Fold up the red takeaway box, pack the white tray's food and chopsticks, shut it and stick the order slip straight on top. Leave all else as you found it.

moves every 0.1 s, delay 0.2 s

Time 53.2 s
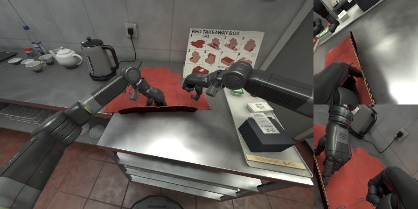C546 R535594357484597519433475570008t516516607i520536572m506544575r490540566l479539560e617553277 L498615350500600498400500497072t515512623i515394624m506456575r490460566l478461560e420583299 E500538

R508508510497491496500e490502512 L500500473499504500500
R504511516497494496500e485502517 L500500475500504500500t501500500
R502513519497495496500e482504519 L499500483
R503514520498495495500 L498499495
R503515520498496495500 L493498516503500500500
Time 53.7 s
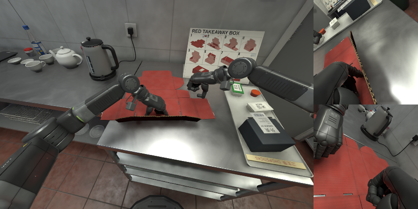C546 R542596358485598510419482556008t516516607i520536572m506544575r490540566l479539560e614555280 L498615337500600497400500500072t515512623i515394624m506456575r490460566l478461560e414586296 E500538

R503514520498496495500 L488496535507500500500t500501499e503490506
R503514520497496495500 L484494546510500499500e504487507
R502514520498496495500 L483493548510500499500t499500500
R502514519498496495500 L483493547511500500500t500499501
R503514518498496495500 L485496543510500500500
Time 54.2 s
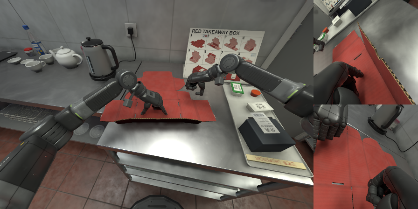C547 R544604370493600504413492549008t516516607i520536572m506544575r490540566l479539560e604557289 L495614345500600505400500502073t515513622i515394624m506456575r490460566l478461560e414583297 E500538

R502513513498497497500 L490503528507500500500
R501513508499498498500 L496512512
R500513503 L499517501
R500513500 L499517498
R500509499 L498515498t500499501
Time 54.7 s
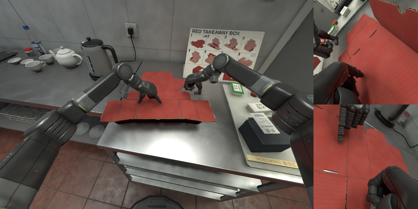C547 R546612377499600499410499544008t516516607i520536572m506544575r490540566l479539560e593560296 L489615363500598517400500502072t515512623i515394624m506456575r490460566l478461560e418581299 E500538

L498515499t501498501
Lt502497501
Li502500500
Lt503496501
Li503500500
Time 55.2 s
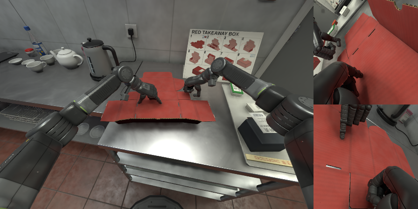C546 R546616379499600500410500544008t516516607i520536572m506544575r490540566l479539560e591563298 L489616364501598519400501502074t514515622i514395624m506456575r490460566l478461560e418582300 E500538

Lt503495502
R500498501 Lt503495502
Lt502497501
Lt502500500
Lt502503499
